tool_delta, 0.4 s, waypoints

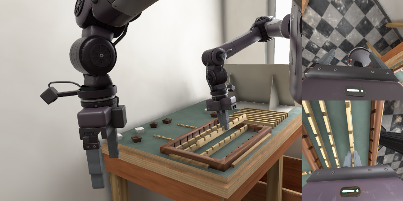R 272 364 1031, 11 99 -10, 73 -15 -67, 7. L -102 226 471, 1 100 0, 8 0 100, 110. Base. Camera 462, -2 22 98, 100 8 0

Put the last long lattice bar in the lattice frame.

R500546526495500500493 L500500500500500500500 B500500500
